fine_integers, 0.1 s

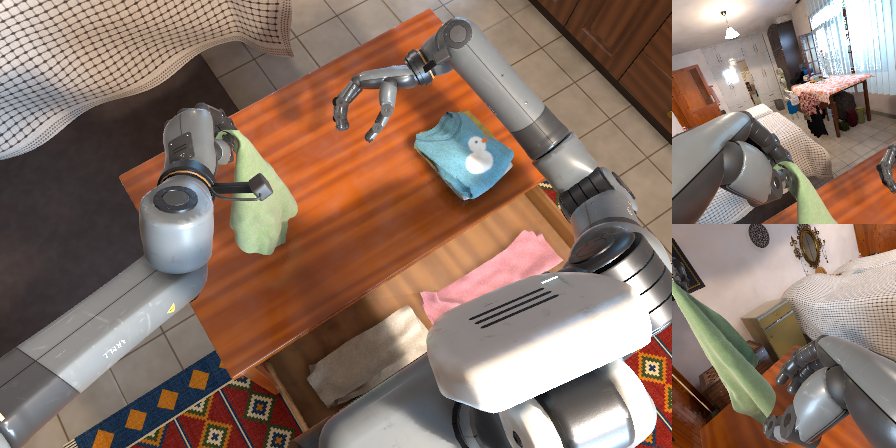R 528 -180 981, -47 74 -47, 84 54 0, 38, tips 17 20 124, 26 74 125, 6 74 124, -15 74 121. L 517 44 1167, 25 -42 -88, -94 12 -32, 0, tips 16 -47 120, 24 -56 125, 6 -54 124, -13 -50 121. Base. Camera 110 117 1834, 31 -18 -93, -53 -85 -1
52765,-17969,98127,-10214,-18611,-6066,3787,1715,1962,12389,2599,7393,12478,560,7405,12449,-1503,7433,12110,51725,4414,116679,18876,-22926,7557,0,1634,-4671,12046,2429,-5600,12478,560,-5439,12361,-1286,-5032,12114,0,0,0

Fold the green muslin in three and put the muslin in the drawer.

52764,-17981,98150,-10214,-18611,-6065,3759,1706,1981,12387,2607,7383,12480,560,7475,12446,-1516,7470,12111,51724,4418,116683,18881,-22924,7549,0,2131,-7025,10759,2232,-3720,11627,560,-4662,12000,-1294,-5024,12116,0,1,1
